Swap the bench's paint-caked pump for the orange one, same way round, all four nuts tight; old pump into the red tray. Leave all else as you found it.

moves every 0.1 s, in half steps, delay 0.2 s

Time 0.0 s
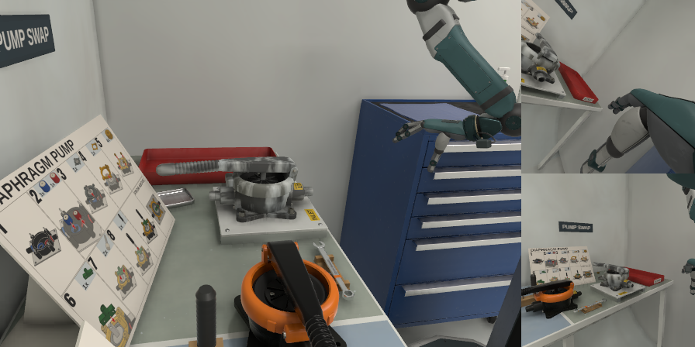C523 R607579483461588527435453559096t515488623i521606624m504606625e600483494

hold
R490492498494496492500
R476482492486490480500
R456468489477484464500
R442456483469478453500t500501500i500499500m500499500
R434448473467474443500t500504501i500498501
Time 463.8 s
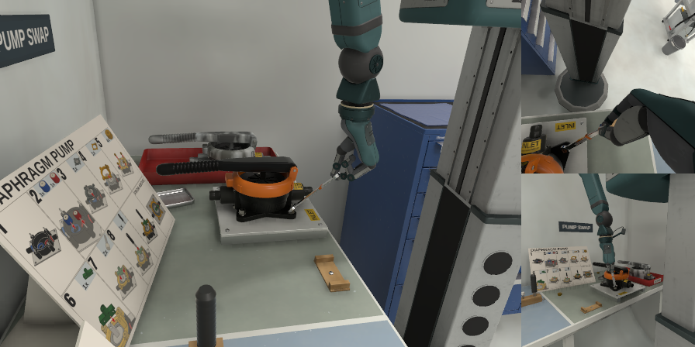C523 R544573429456582537570557458000t515543623i517552624m507545563e526429406

R372504490502616506500
R372502518502616504500t506525487i506473484
R381504544502614502500
R393502566502614502500m500500499
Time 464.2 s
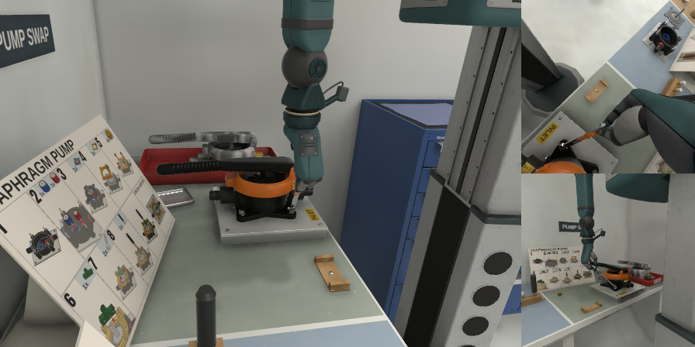C523 R520575419499579562508562422000t515543623i517552624m507545563e522428413

R421502569502596502500t505519492i504480490
R463498537t504517493i503482491
R490492500
R496482482t504514494i503485493
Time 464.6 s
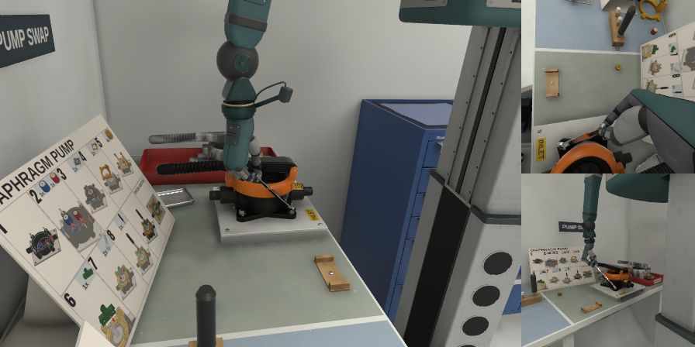C523 R501576428540577549455563437000t515543623i517551624m507545563e515433431

R511476464500480504500t503511496i501488495
R559478435498440506500t503513496i502487495
R609484420498404506500t503517493i503485493
R637490436498390504500t503521491i503481491
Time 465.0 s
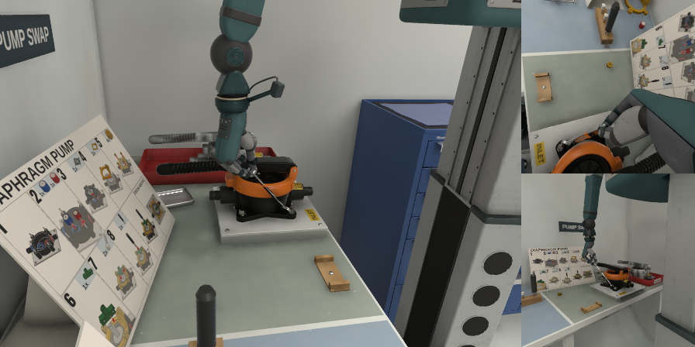C523 R499573427543578546449562441000t516541623i517551624m507545562e516430430

R647496467500386502500t504525488i504478488
R648500503500386500500t504527486i505476486
R643504535502386500500t505530484i506473484
R631502562502388500500t505529485
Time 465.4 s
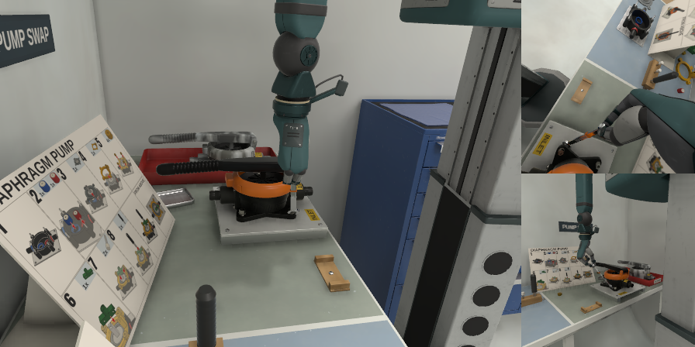C523 R522571415499580560501560420000t516541624i517551624m507545562e525423411

R611500584502390500500
R586500601502394498500
R560500603502406498500
R531500565502442498500
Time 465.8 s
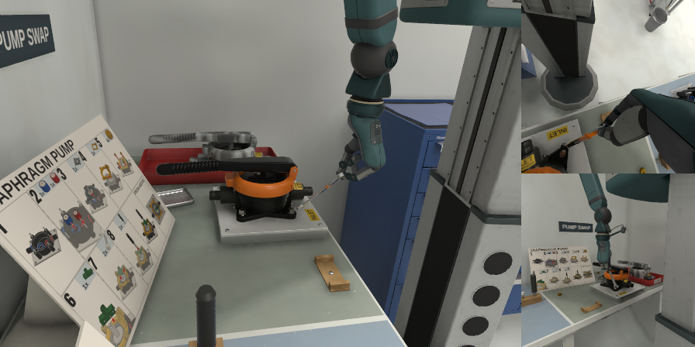C523 R548571426455580541558560445000t516542623i517550624m507545562e530428402

R512500524500478500500
R502500500
hold
hold
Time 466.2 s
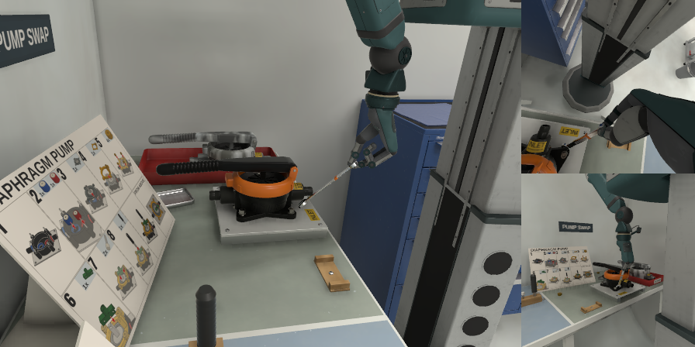C523 R555571439443580518576560476000t516542623i517550624m507545562e522436411

hold
hold
hold
Rt504528485
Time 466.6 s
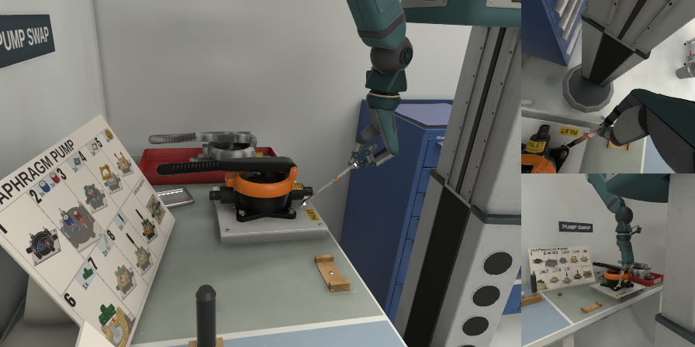C523 R555571439443580518576560476000t516542623i517550624m507545562e522436411

R494498500502498498500
R474496494506494490500
R456496489508492484500
R456502491506494486500
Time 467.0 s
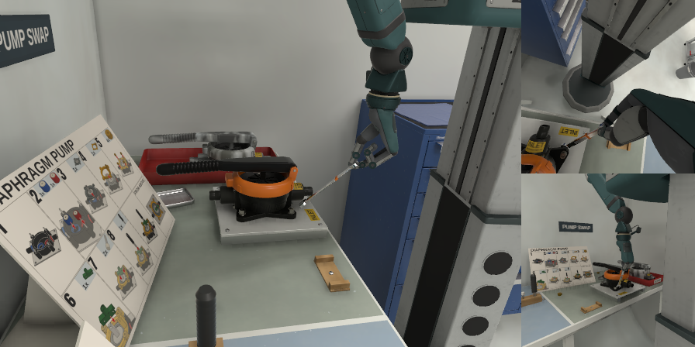C523 R555571439443580518577560477000t516542623i517550624m507545562e521436411

R472510496
R486512488502508500500
R488508474502524504500
R475510446504550508500t503528486
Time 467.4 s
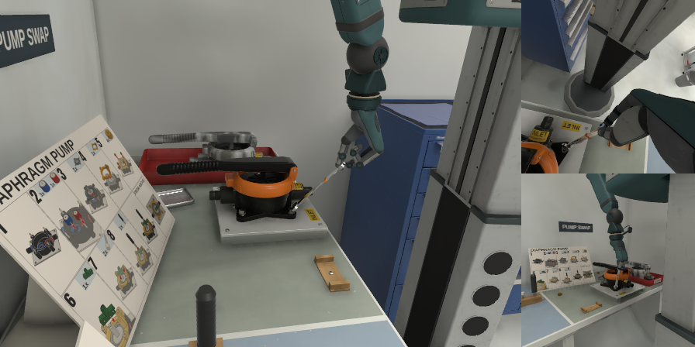C523 R548571437450584519583553482000t516542623i517550624m507545562e521429416

R455514425504576510500
R425514415504598510500
R397512430502612510500
R381506456500616510500
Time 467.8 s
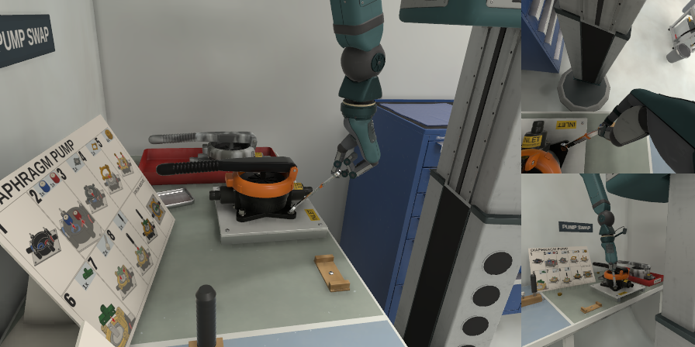C523 R543573428455582537570557458000t516542623i517550624m507545562e526429407

R374502486500616506500
R374502510502616504500
R379504536502616502500
R391504558502614502500
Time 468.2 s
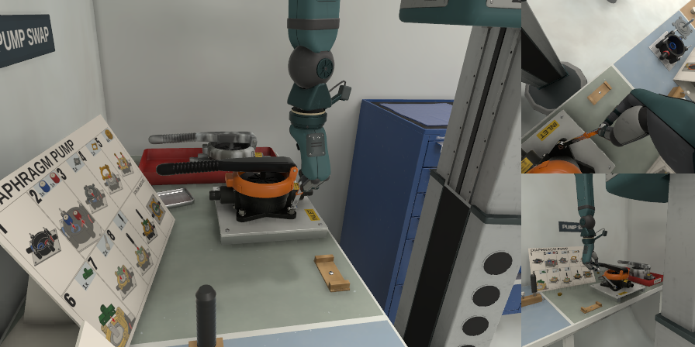C523 R522575419493579561516561422000t515542623i517550624m507545562e523428412

R409502574502606502500
R449500549502564502500
R484494512500520502500
R496486484500498502500
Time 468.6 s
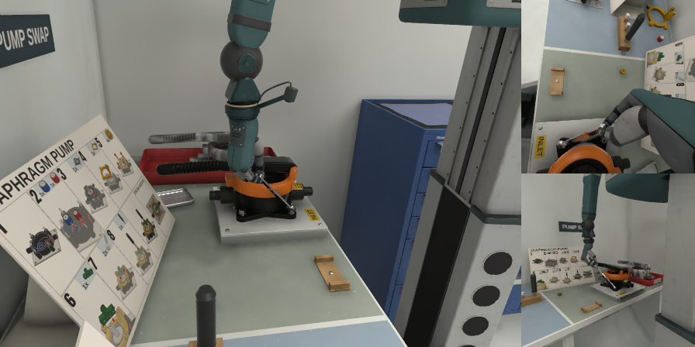C523 R501576429540577549455563437000t515542623i517550624m507545562e515432430

R499478470500488502500
R539478443498452504500
R597480424496412508500
R633488426498390506500
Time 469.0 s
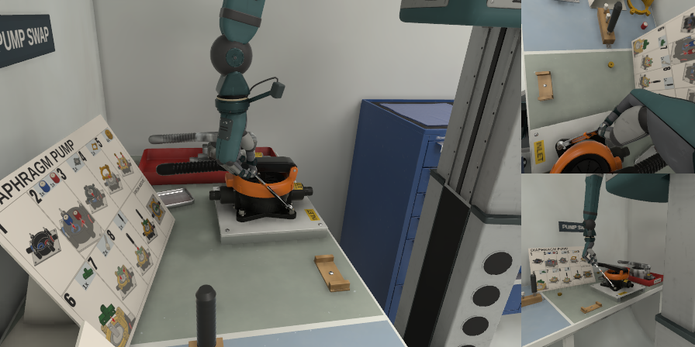C523 R498573428543578546450563441000t515542623i517550624m507545562e515431431

R645494453500386502500
R646498491500386500500
R642500526500386500500
R633502554502386498500
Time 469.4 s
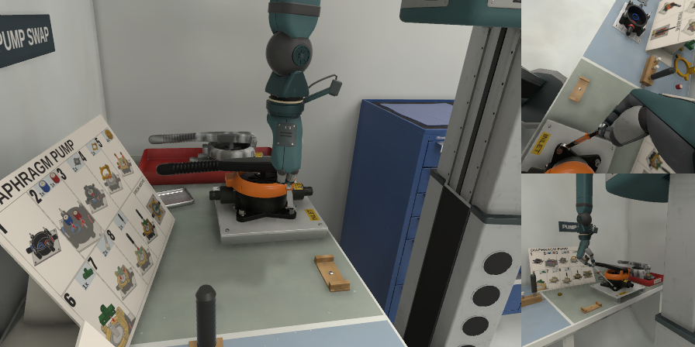C523 R520571415501580560498560420000t515542623i517551624m507545562e525424412

R617502576502388498500
R596500592502392498500
R570500607500398498500
R541500577500430500500
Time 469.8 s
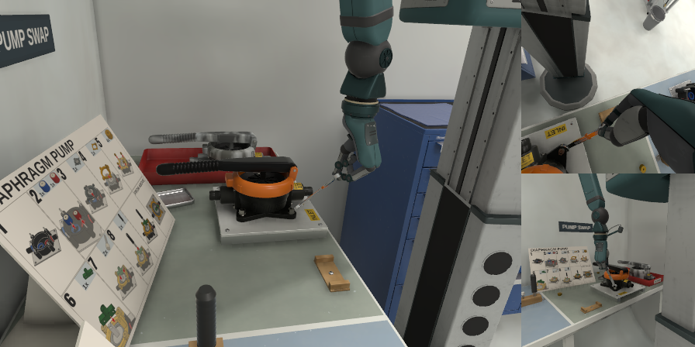C523 R543571422461580546551560439000t515542623i517551624m507545562e530426402

R517500534500470500500
hold
hold
R500500500500500500500
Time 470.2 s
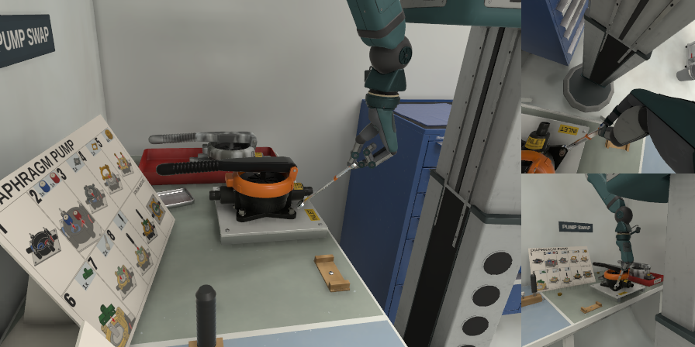C523 R555571438442580516577560479000t515542623i517551624m507545562e522436410

hold
R492498500502500496500
R474500492508500488500
R460502495508498484500
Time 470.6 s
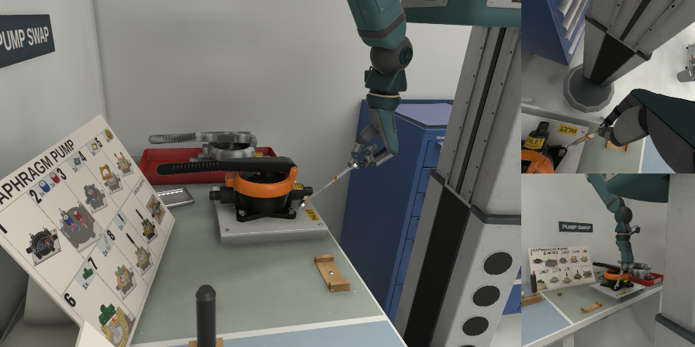C523 R555571438442580516577560479000t515542623i517551624m507545562e522436410

R464508497506500488500
R478512498502504496500
R490512486502512502500
R485508464504530504500
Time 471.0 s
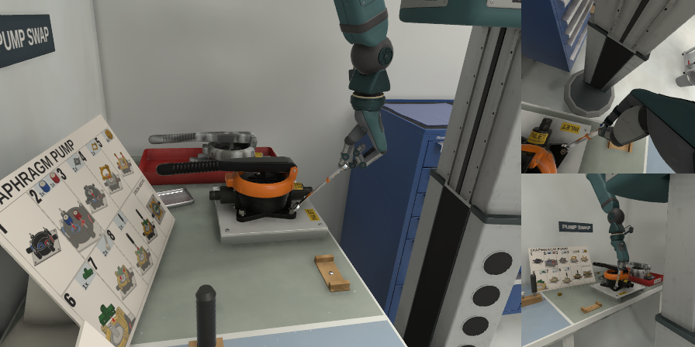C523 R549572438449584519582554482000t515542623i517551624m507545562e521430415

R469510437504558508500
R443512419504584510500
R417512419502602512500
R391508438500612510500
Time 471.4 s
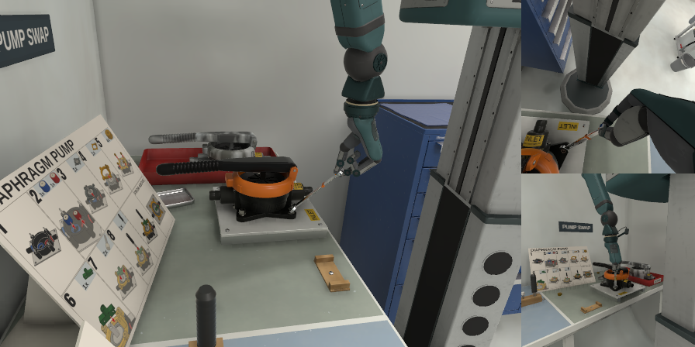C523 R545574431453582532575556465000t515542623i517551624m507545562e525430408

R375504464500616508500
R370504490502616506500
R372504516502616504500
R383504544502614502500
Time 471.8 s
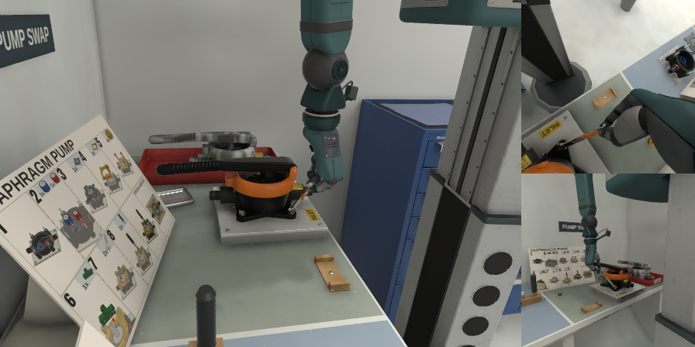C523 R529575419479579557535561428000t515542623i517551624m507545562e525428409

R393502568502614502500
R419502571502596502500
R461500539
R490494504
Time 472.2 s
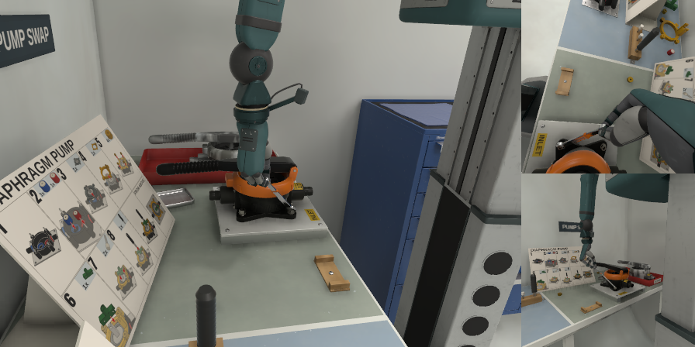C523 R503576425533578553463563432000t514542623i517551624m507545562e516432426

R496482484
R507476462500480504500
R555474431498438506500
R611484418498402506500
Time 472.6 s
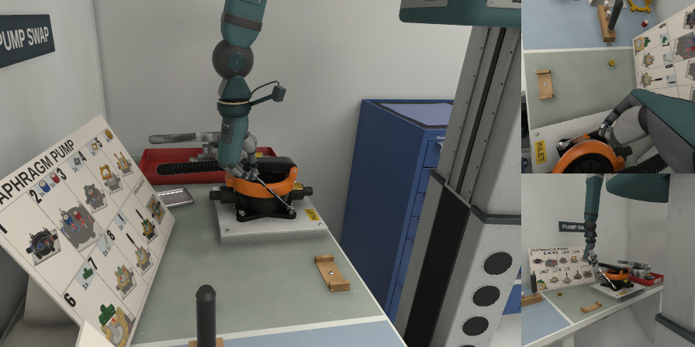C523 R499575430544578545448563442000t514542623i517551624m507545562e515432432

R641490434498386504500
R647498465500386502500
R646500503500386500500
R645502533502386500500
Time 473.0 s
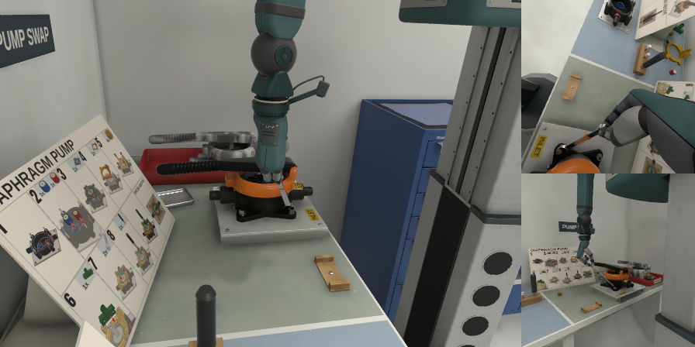C523 R511571417516580558479560423000t514542623i517551624m507545562e523425415

R633502562502386500500
R615500584502388500500
R586498601502394498500
R562500603502406498500
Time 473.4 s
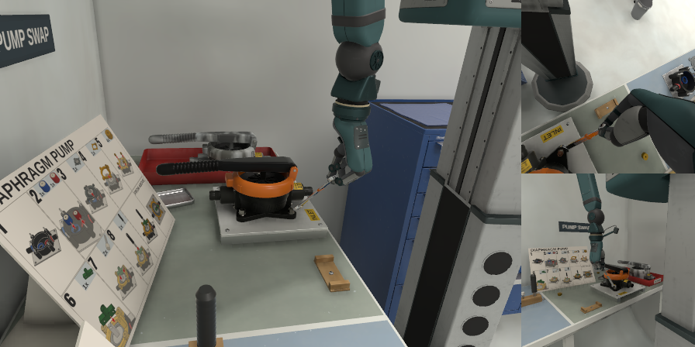C523 R539571419468580551542560432000t514542623i517551624m507545562e531426402

R531500565502442498500
R512500524500478500500
hold
hold
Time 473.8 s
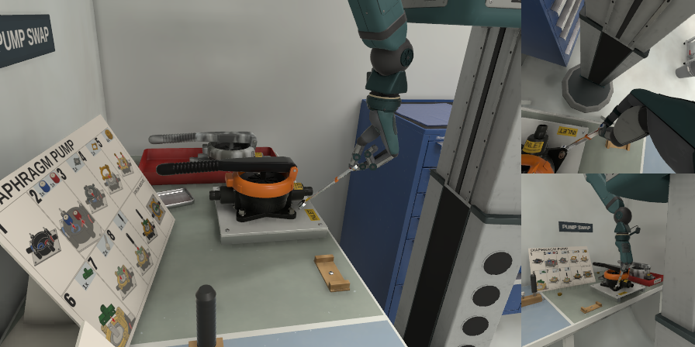C523 R555571438443580518576560476000t514542623i517551624m507545562e522436410

R474498494506502490500
R454498493510502482500
R456504493508500486500
R474512494504502494500
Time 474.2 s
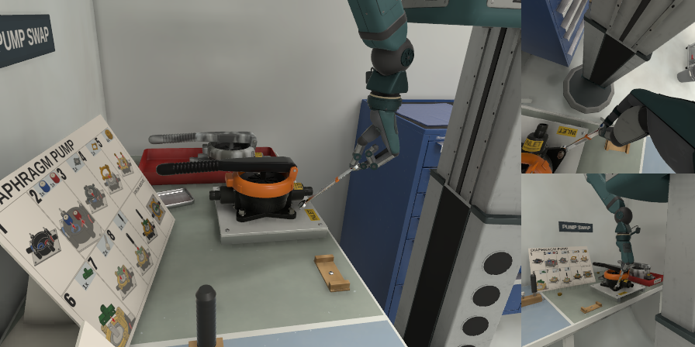C523 R554571438444581517578559480000t514542623i517551624m507545562e522435411

R486512488502510500500
R488506476502522502500
R477508452504542506500
R461512435504562508500
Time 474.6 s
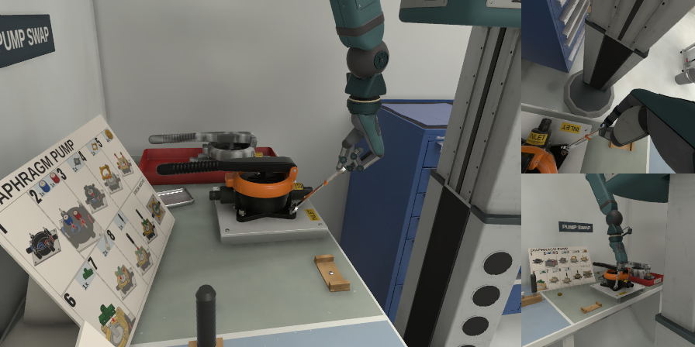C523 R548573437450584521582554480000t514542623i517551624m507545562e521431414

R439514423502580512500
R419512427500590512500
R399512442500596512500
R395506462498590510500
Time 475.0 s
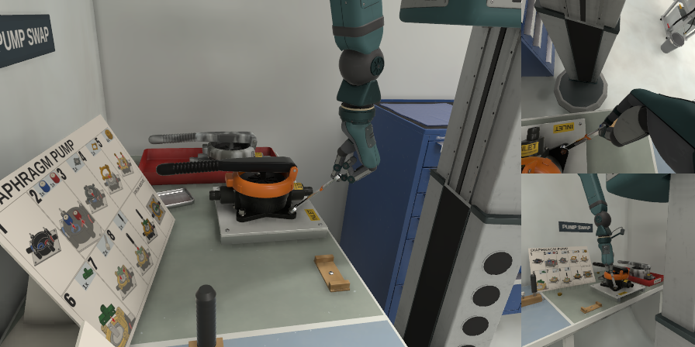C523 R544574428457581539569557456000t514542623i517551624m507545562e527429405

R428504481498554506500t505529485
R470500491498516504500
R496490486
R510482482498492504500
